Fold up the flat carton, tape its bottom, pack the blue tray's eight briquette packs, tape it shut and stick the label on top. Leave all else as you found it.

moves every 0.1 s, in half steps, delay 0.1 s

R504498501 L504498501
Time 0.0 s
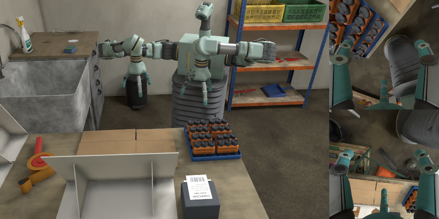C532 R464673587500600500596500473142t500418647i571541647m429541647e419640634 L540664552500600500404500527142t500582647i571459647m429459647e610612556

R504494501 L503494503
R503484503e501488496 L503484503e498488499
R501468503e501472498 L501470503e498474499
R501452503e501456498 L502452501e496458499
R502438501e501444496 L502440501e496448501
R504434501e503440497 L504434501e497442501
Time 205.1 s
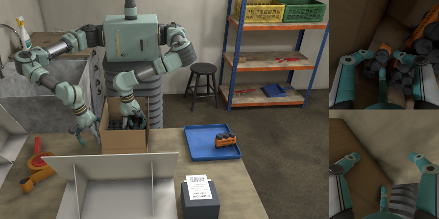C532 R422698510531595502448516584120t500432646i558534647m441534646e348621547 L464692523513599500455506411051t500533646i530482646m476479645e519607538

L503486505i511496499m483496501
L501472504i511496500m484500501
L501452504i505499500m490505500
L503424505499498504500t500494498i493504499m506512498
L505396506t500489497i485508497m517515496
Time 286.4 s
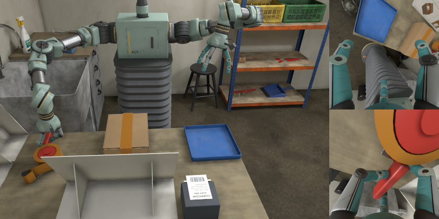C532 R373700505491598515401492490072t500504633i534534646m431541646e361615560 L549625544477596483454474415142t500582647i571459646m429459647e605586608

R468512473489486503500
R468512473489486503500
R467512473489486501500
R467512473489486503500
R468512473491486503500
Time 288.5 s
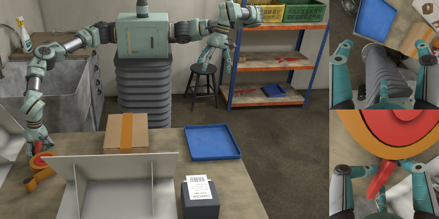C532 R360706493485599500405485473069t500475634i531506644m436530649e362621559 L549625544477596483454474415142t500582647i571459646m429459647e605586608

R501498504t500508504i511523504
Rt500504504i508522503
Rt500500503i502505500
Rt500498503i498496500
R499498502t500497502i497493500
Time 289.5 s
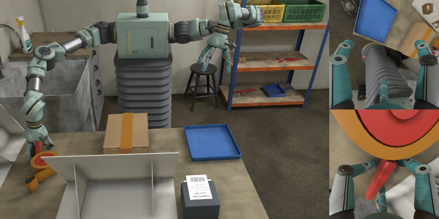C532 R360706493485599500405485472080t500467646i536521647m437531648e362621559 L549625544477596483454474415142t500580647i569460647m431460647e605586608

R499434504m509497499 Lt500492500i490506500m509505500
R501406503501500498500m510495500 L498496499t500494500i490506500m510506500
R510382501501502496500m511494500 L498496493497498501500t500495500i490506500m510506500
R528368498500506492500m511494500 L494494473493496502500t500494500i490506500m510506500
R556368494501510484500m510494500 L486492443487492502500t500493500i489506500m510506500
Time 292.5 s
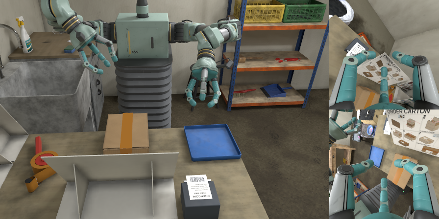C532 R450596481563577487425564516055t500464646i531517647m469518647e396577552 L529614451488558419492418443043t500530646i526485647m474485647e569589561

hold
hold
R498500508 L499496504
R497500510 L497496503
hold
hold
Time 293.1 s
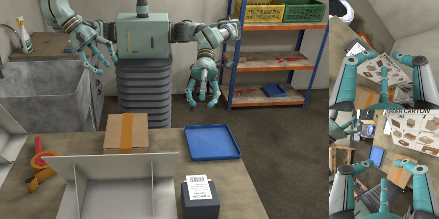C532 R449596481563577487425564516055t500464646i531517647m469518647e395577552 L529614451488558419491418443043t500530646i526485647m474485647e569589561

hold
hold
R500500506
B493504498
B480512495
B468520491
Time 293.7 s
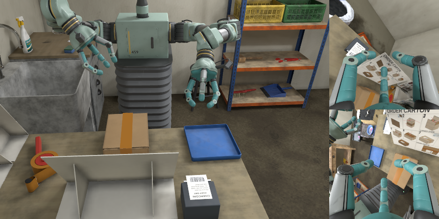C532 R449597481563577488425564517055t500464646i531517647m469518647e395577553 L529615451488558420491419442043t500530646i526485647m474485647e569589562

B463523490
R513490527 B467520491
B479512495
hold
hold
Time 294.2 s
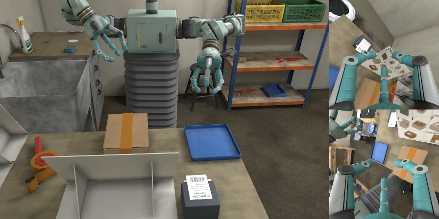C532 R456594503562577484425564517055t500464646i531517647m469518647e401577572 L535612470485557419490418444044t500530646i526485647m474485647e576589575

R482512476
hold
hold
hold
hold
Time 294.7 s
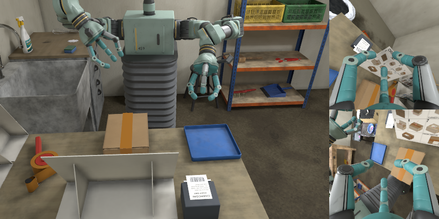C532 R453597497563577486426564519055t500464646i531517647m469518647e401577571 L532614464486558420490418443044t500530646i526485647m474485647e575589575

hold
hold
hold
hold
hold
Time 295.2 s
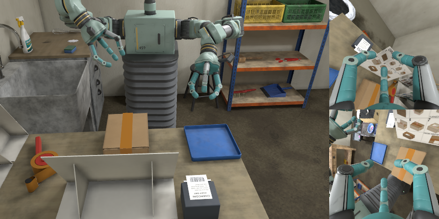C532 R454597497562577486425564519055t500464646i531517647m469518647e402577571 L532615465485558420490419443044t500530646i526485647m474485647e575589575

hold
R501500511 L500498508
R500510506e517514493 L499508504e490516493
R499524502e517526493 L498522499e490528493
R499536502e516538495 L498534499e490540493
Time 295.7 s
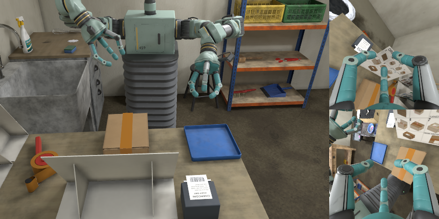C532 R454597498562577485425564518055t500464646i531517647m469518647e401577571 L533615466485558420490418443044t500530646i526485647m474485647e575589575

R501546504e514550496 L497544501e492550493
R500554506e510558495 L499552504e494560494
R500562508e502566494 L498562506e494566494
R500564508e502566494 L500562506e495566494
R500560506e506564495 L499558504e494564494
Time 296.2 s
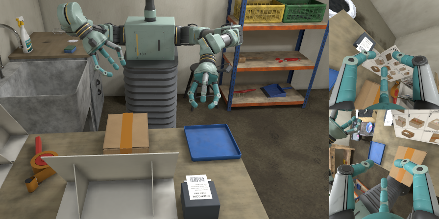C532 R454608498562577485425564519055t500464646i531517647m469518647e401587571 L532626465485558420490418443044t500530646i526485647m474485647e575598575

R500556506e510560495 L499554504e492560493
R500554506e512558495 L499552504e492560493
R500554506e512558495 L499552504e492560493
R500552506e512558495 L499550504e492558493
R500552506e512558495 L499552504e492558493
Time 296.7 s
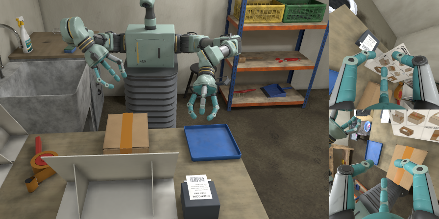C532 R454620498562577485425564519055t500464646i531517647m469518647e400599571 L532638465485558420490418443044t500530646i526485647m474485647e575610575

R498552506e514558496 L499550504e492558493
R498554506e514558496 L499552504e492560493
R500554506e514560496 L499552504e492562493
R500558506e510562495 L499556504e494564494
R500558506e510562495 L499556504e494564494
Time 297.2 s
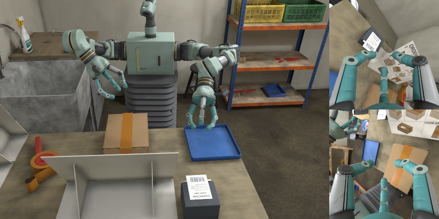C532 R454631498562577485426564519055t500464646i531517647m469518647e400610571 L532649465485558420490418443044t500530646i526485647m474485647e575621575

R499556504e512562495 L499554504e492562493
R499556504e512562495 L499554502e494562494
R501552504e513558493 L499550502e492558493
R500552506e510556495 L499550504e494556494
R500550506e510556495 L499550504e493556496
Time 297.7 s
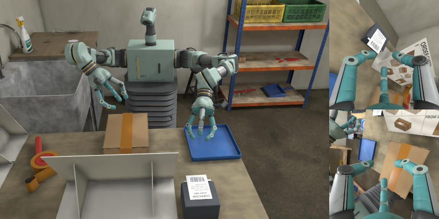C532 R454643498562577485425564519055t500464646i531517647m469518647e400622571 L532661465485558420490418443044t500530646i526485647m474485647e575633574

R500552506e510556495 L499550504e493558496
R498550506e514556496 L501548504e493558496
R499544504e520554496 L499542502e491556495
R501534504e522544496 L499534504e489548495
R501520504e520530496 L499520504
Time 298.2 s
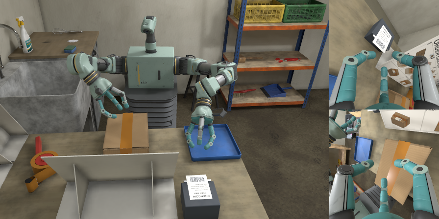C532 R454653498562577485425564519055t500464646i531517647m469518647e401633571 L532671465485558420490418443044t500530646i526485647m474485647e575644575

hold
hold
hold
hold
L499500502
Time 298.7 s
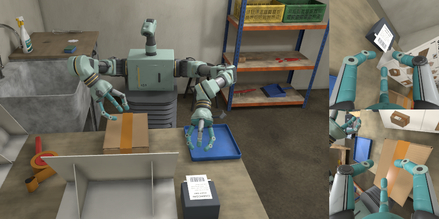C532 R454655498562577485425564518055t500464646i531517647m469518647e402636571 L532673466485558420490418443044t500530646i526485647m474485647e575647575

hold
Lt500498500i495503500m504502500
Li496502501m504502501
Lt500499500
Li496502501m504502501
hold
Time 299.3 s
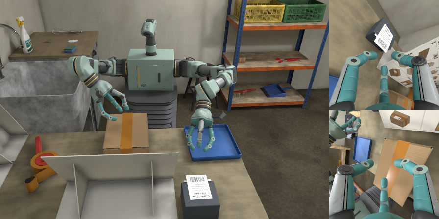C532 R454655498562577485425564519055t500464646i531517647m469518647e402636571 L532673465485558420490418443037t500528646i522487648m477487648e575647575

Li496502501m503502501
Li496502500m503502500
Li496502500m504502500
Li496503500m504503500
Li495503499m504503500
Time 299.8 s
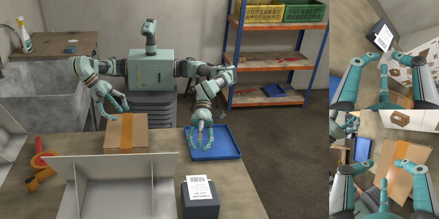C532 R454655498562577485425564519055t500464646i531517647m469518647e402636571 L532673465485558420490418443030t500528646i517490648m482489648e575647575

Li495503499m505503499
Li494503498m506503498
Lm506503498
Li497502499m504502499
hold
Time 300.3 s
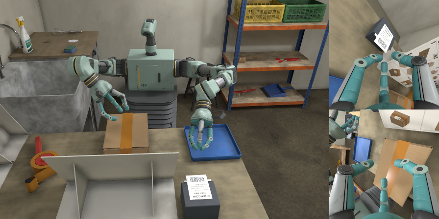C532 R454655498562577485425564519055t500464646i531517647m469518647e402636571 L532673465485558420490418443019t500528646i510494647m489494647e575647575

L498508499497500501500
L497530489491500501500
L498562474482500503500
L494596458474500504500
L493606448474500504500
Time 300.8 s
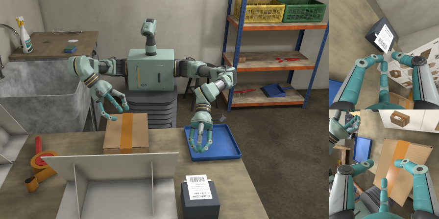C532 R454655498562577485426564518055t500464646i531517647m469518647e402636571 L532677463485554417490416446016t500528646i509495646m491495647e576651574

L489590442478500504500
L487558441
L487530448491500501500
L489510455
L493500462
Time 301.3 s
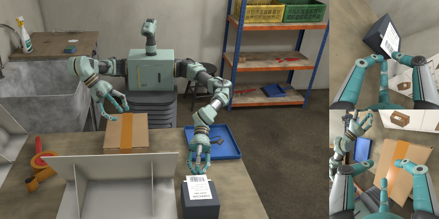C532 R454655498562577485425564519055t500464646i531517647m469518647e402636571 L530693451484543411492410458016t500528646i509495646m491495647e570666568

R500500506 L494494471
L497492482500500500500
L496490492
hold
hold
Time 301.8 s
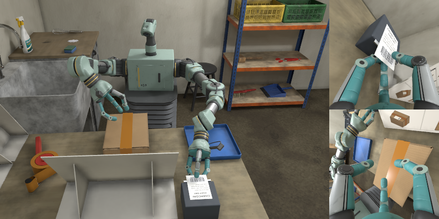C532 R454655498562577485425564519055t500464646i531517647m469518647e402636571 L529693445484542411493409458016t500528646i509495646m491495647e562667565

hold
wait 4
L500498508
hold
hold
hold
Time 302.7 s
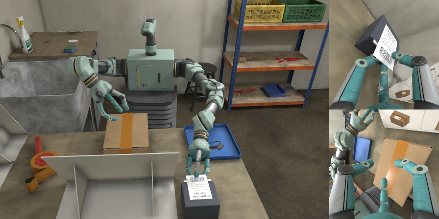C532 R454655498562577485426564519055t500464646i531517647m469518647e402636571 L529693445484542411493409458016t500528646i509495646m491495647e561667565

hold
Lt500496502
Lt500493500
Lt500491499
Lt500490497
Lt500490497
Lt500491497
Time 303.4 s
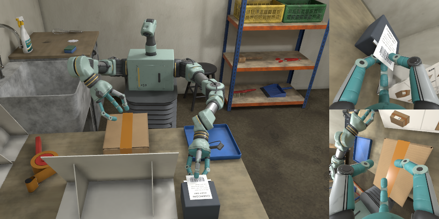C532 R454655498562577485425564519055t500464646i531517647m469518647e402636571 L529693445484542411493409458010t500519646i509495646m491495647e561667565

Lt500491498
Lt500492498
hold
Lt500492498
hold
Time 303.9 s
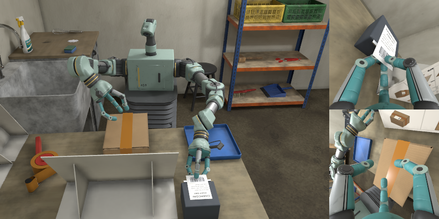C532 R454655498562577485426564518055t500464646i531517647m469518647e402636571 L529692445484542411492409459004t500509644i509495646m491495647e561667565

Lt500492497
Lt500493497m500502500
Li499502500m500503499
L500502506i499503500m501504499
L501500511500500500500i499504500
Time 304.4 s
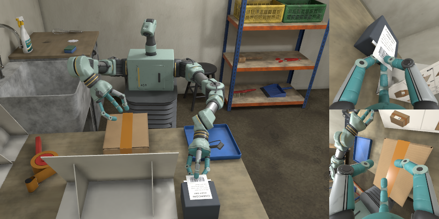C532 R454655498562577485426564519055t500464646i531517647m469518647e402636571 L529692445484542411493409459003t500508645i509494647m491494647e561667565

L501496517497500501500i499504499m501505498
L502492526
L504484535496500501500
L507474546494500500500e545486518
L507466550491500501500
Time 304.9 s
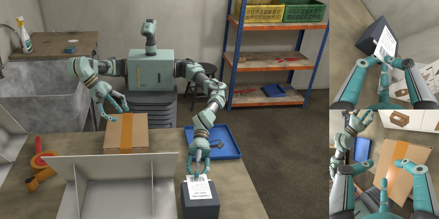C532 R454656497562577486425564519055t500464646i531517647m469518647e401636571 L529692446484541410493409460003t500508645i509496647m491496647e565667566

L508464549491500501500i500500499m501499500
L507462550493500502500i501499499
L509450553i502500499m502499500
L510434562496500501500i501502499m502501500
L512420571i500505498m502504499
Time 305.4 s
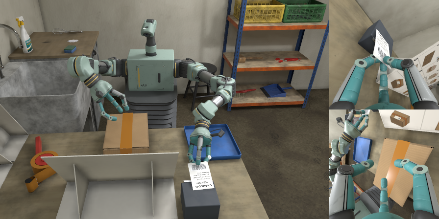C532 R454655498562577485425564519055t500464646i531517647m469518647e402636571 L531684456484536408494407465003t500506644i509493647m491493647e577663572

L512418571t500494498i498507499m502507499
L508428561
L505450544
L503470524i498502499m498502499
L501486511i497502499m495502500
